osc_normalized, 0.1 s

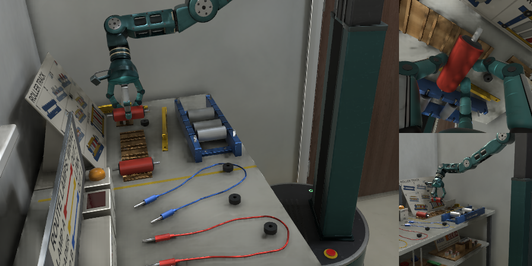R 595 192 120, 0 0 -100, 27 -96 0, 38, tips 0 -39 153, 18 11 148, -19 11 148. Base. Camera 277 1278 603, 8 -88 -46, -100 -7 -5

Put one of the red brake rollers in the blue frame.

[0.001, 0.000, 0.054, 0.000, 0.000, 0.000, 0.69, 0.000, 0.000, 0.000, 0.000, 0.000, 0.000, 0.000, 0.000, 0.000, 0.000, 0.000, 0.000]
